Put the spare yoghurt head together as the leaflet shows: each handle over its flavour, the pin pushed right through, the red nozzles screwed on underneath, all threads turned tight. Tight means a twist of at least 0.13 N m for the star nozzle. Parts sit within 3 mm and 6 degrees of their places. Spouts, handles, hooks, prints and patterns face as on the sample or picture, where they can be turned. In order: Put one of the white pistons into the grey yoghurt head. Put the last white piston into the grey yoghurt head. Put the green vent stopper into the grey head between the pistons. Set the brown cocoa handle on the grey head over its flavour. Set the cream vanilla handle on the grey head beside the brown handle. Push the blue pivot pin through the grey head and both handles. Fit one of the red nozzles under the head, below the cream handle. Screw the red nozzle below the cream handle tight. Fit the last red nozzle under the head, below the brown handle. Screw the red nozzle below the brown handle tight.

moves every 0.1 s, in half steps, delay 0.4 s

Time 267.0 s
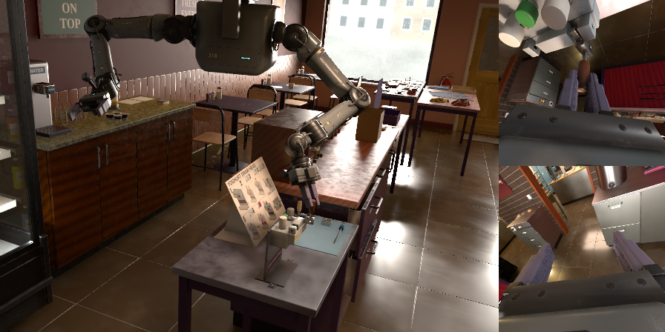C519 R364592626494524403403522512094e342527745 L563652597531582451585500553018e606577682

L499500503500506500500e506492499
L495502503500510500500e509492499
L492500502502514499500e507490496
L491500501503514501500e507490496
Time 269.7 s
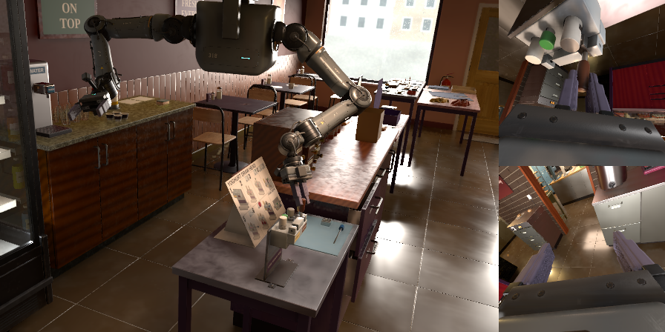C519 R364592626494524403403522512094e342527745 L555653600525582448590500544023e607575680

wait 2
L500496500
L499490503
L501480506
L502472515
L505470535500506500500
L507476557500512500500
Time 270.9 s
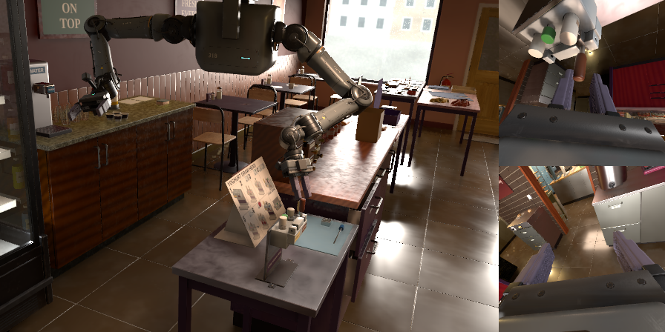C519 R364592626494524403403522512094e342527745 L555646606524582447591500541029e612570685

L511532610506556501500
L512536608504556500511
L512538608506556499500
L510540609506556499500
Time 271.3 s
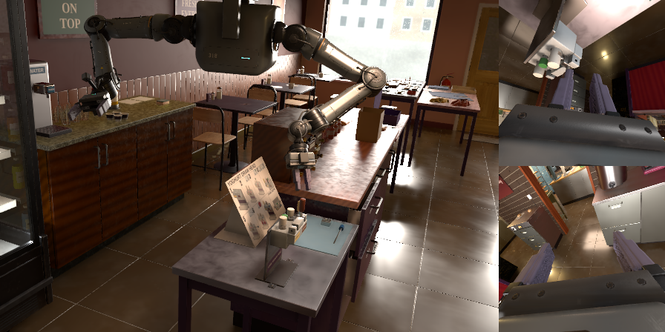C519 R364592626494524403403522512094e342527745 L558649628507585447599500513029e624550686

L509540607506554499500
L510542609507556496500
L511544606507556496500
L511548606507554496500
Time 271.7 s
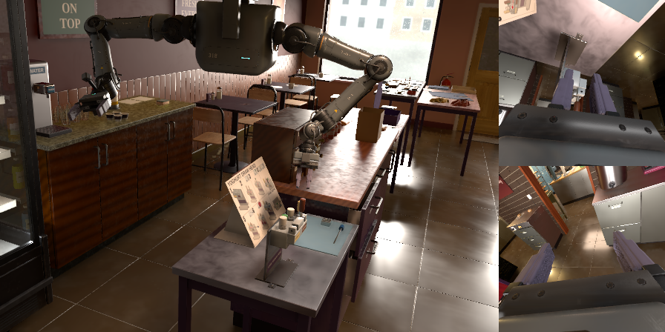C519 R364592626494524403403522512094e342527745 L560657653485587453595500470029e627543690

L512550608506556494500
L512552603504556495500
L511556599504552495500
L510560590503546493500
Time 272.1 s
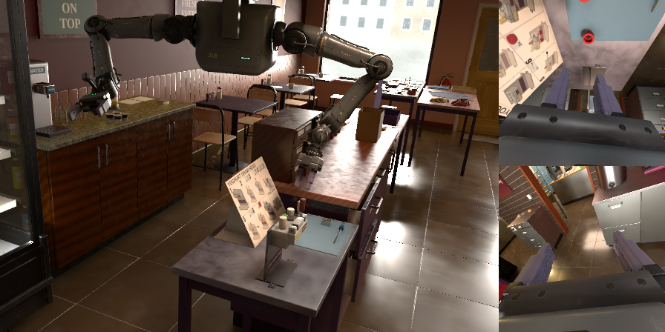C519 R364592626494524403403522512094e342527745 L563667677470590467574500433040e627543693

L508556575503536493500e484544512
L507548557502524496500
L504534530502514499500
L503520517
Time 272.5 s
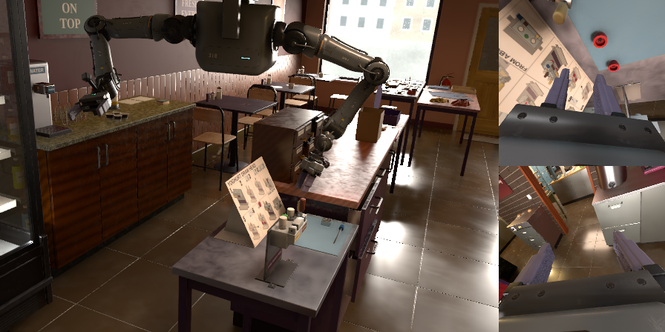C519 R364592626494524403403522512094e342527745 L566679700464592483541500409040e626551698

L500508504
hold
hold
L502500499
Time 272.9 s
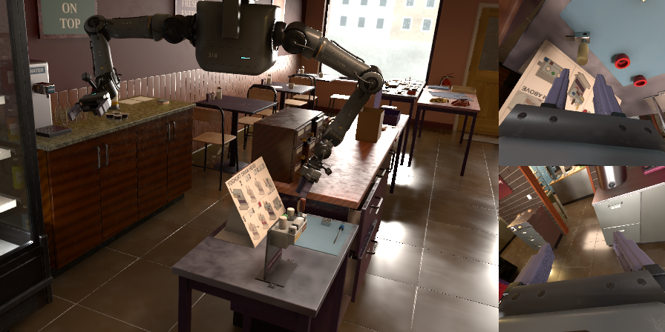C519 R364592626494524403403522512094e342527745 L567688710463592491525500403040e623557699

L502502499
L501512497
L499524498
L499540498
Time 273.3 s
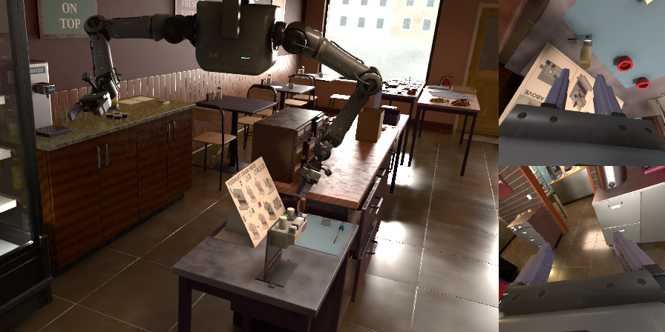C519 R364592626494524403403522512094e342527745 L567689711463593491525500403040e623557700

L499548498
L499540498
L500526500
L503512501
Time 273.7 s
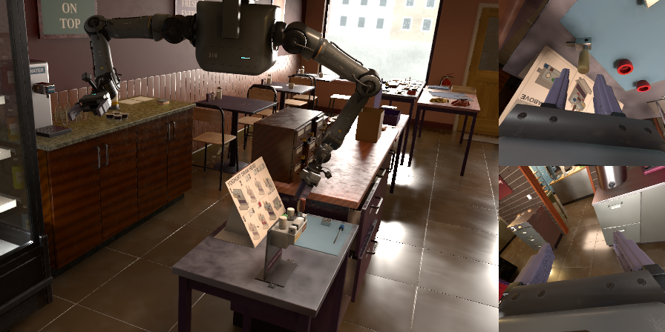C519 R364592626494524403403522512094e342527745 L567694710463593491525500403040e621562701

L503504501
L500500500
L498500501499500498461
hold
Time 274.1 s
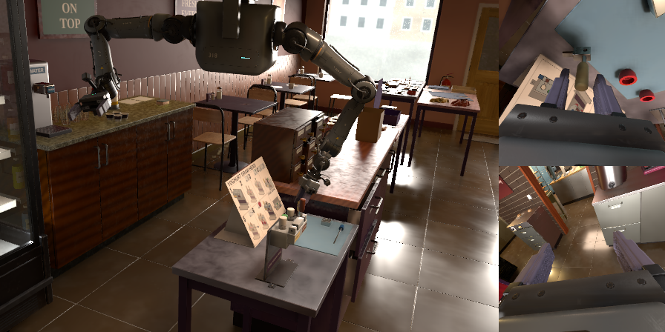C519 R364592626494524403403522512094e342527745 L567701710463593491525500403040e618566702

hold
hold
hold
hold
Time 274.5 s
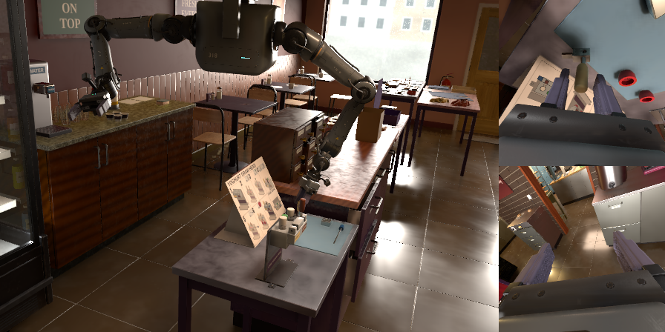C519 R364592626494524403403522512094e342527745 L567701710464593490525500403040e618567702

hold
hold
hold
hold
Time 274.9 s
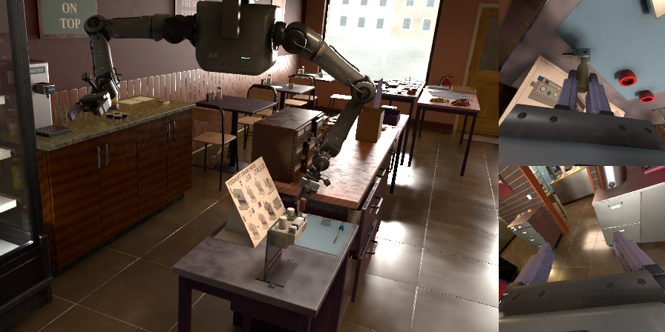C519 R364592626494524403403522512094e342527745 L567701710464593490525500403018e618567702

L500496500
L500490500
L502476499
L503462498
L506444494
L507428489501498502500
L511412477501496502500
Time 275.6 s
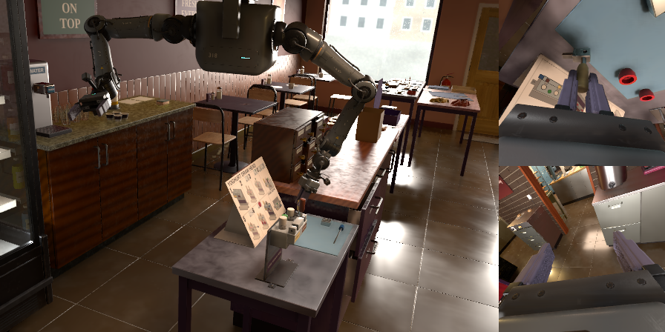C519 R364592626494524403403522512094e342527745 L567698710464593490525500403018e619564702

L515402463500492500500
L517398447498490501500
L518400433498488501500
L516408420500484500500
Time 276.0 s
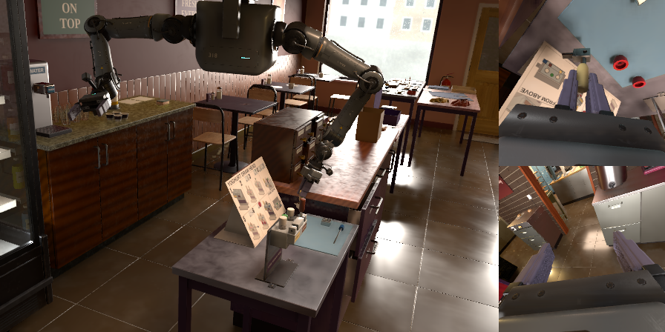C519 R364592626494524403403522512094e342527745 L569682707464593490527500404018e625551697

L516414411501484502500
L514422405501484502500
L514428400500484500500
L512434394498484501500
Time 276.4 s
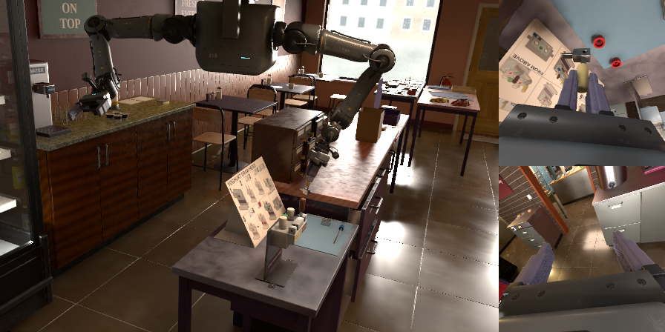C519 R364592626494524403403522512094e342527745 L573660693466593486536500407018e629529689

L512440389498484501500
L508446387500486500500
L506452384500486500500
L505458382500484500500
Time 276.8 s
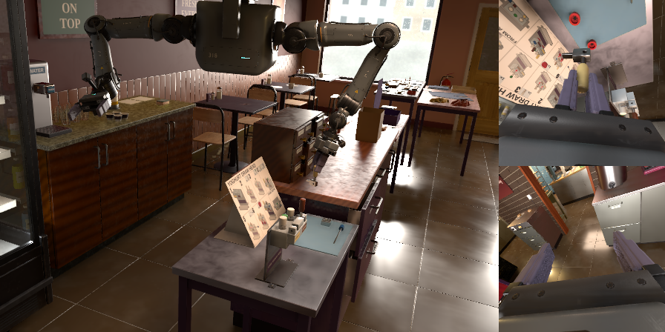C519 R364592626494524403403522512094e342527745 L575644671467593482548500412018e628509683

L504462380500484500500
L500468378500484500500
L496474376499484498500
L492484376499484498500
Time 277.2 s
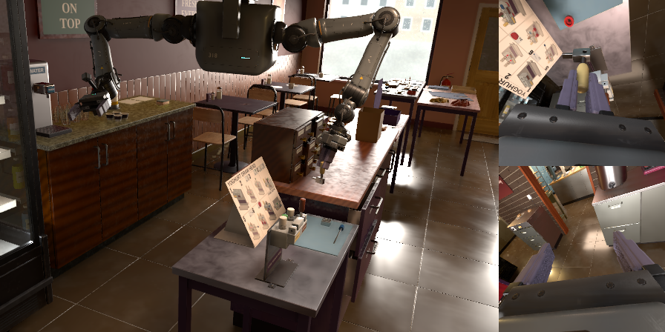C519 R364592626494524403403522512094e342527745 L577633645469593479557500418018e626502683

L490492377500484500500
L484502378500484500500
L477514383499486498500e467654462
L466532394499488498500
